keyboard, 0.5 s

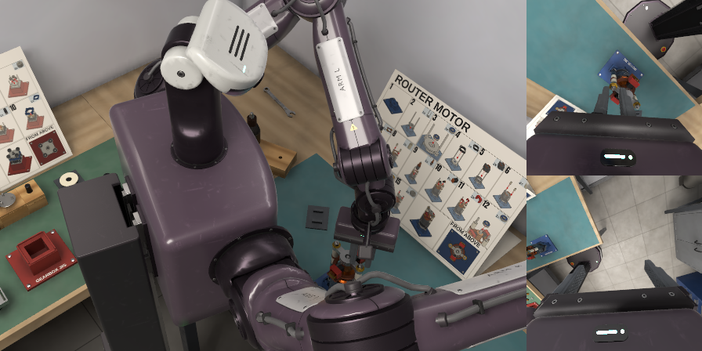R 387 811 320, 0 100 0, 39 0 -92, 110. L 187 1074 723, 0 100 0, -96 0 28, 18. Base. Camera 1269, 0 75 66, 100 0 0

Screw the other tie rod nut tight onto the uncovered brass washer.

L> a11 r61 w27 q23 z40
